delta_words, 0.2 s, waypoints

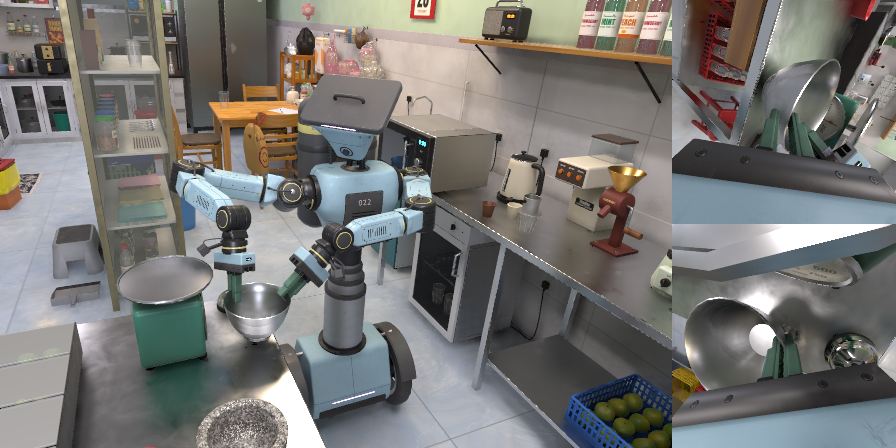R -236 685 1038, 4 94 -35, -78 25 58, 3. L -106 675 1047, -65 62 -44, -51 -78 -36, 14. Camera 780, 2 41 91, 100 -4 0

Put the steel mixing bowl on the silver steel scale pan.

R up 29 away 1 ccw 1 close 3 L left 2 up 30 tipnear 1 tipleft 1 close 5
